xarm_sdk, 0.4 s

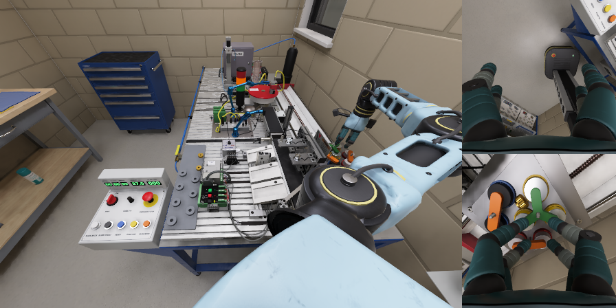R 112 -760 130, 0 1 -100, 16 -99 -1, 25, tips 18 -21 131, 19 20 131, -19 20 131, -19 -20 131. L 379 300 305, 0 0 -100, 0 -100 0, 112, tips 19 66 131, 19 -66 131, -19 -66 131, -19 66 131. Base. Head -46 46. Camera 108 -59 572, 49 -50 -72, -72 -70 0
right.set_servo_cartesian([112.1, -759.8, 130.4, -179.6, 0.1, 9.0])
right.set_gripper_position(191)
right.move_thumb(18.4, -21.1, 130.9)
right.move_index(18.6, 20.1, 131.2)
right.move_middle(-18.6, 19.9, 131.2)
right.move_ring(-18.6, -20.0, 131.3)
left.set_servo_cartesian([378.8, 299.5, 304.5, -179.9, 0.1, 0.0])
left.set_gripper_position(850)
left.move_thumb(18.6, 66.1, 131.0)
left.move_index(18.6, -66.1, 131.0)
left.move_middle(-18.6, -66.1, 131.0)
left.move_ring(-18.6, 66.1, 131.0)
base.move(0.0, 0.0, 0.0)
head.move(-45.8, 45.8)

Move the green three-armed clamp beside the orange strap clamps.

right.set_servo_cartesian([117.4, -751.1, 134.8, -179.5, 0.2, -10.6])
right.set_gripper_position(231)
right.move_thumb(18.3, -23.4, 130.9)
right.move_index(18.6, 23.5, 131.3)
right.move_middle(-18.6, 22.9, 131.3)
right.move_ring(-18.6, -23.1, 131.4)
left.set_servo_cartesian([378.7, 299.8, 304.5, -179.9, 0.1, 0.0])
